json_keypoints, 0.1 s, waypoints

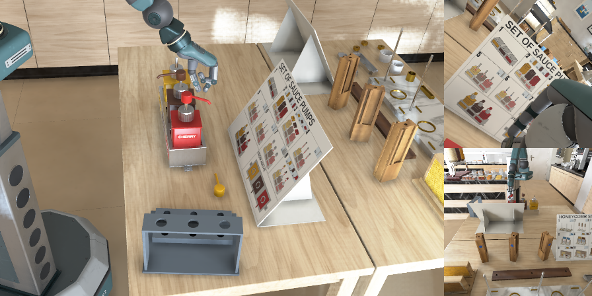R 158 -595 1047, -8 -4 -100, 25 -97 2, 0, tips 15 38 124, 16 56 125, 6 43 75. Base. Camera -869 -882 1723, 75 16 -64, 26 -96 7
{"arm": {"points": [167.2, -590.2, 1166.2, 155.6, -585.2, 1046.5, 160.6, -604.5, 1046.8], "thumb": [15.5, 37.7, 124.5], "index": [16.3, 55.8, 125.4], "middle": [5.8, 43.2, 74.7]}, "base": [0.0, 0.0, 0.000]}

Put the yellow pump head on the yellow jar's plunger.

{"arm": {"points": [163.7, -600.0, 1166.4, 158.1, -591.3, 1046.4, 162.0, -611.9, 1046.6], "thumb": [15.5, 37.8, 124.5], "index": [16.4, 56.5, 125.9], "middle": [5.7, 43.2, 74.8]}, "base": [-0.4, 0.0, 0.000]}
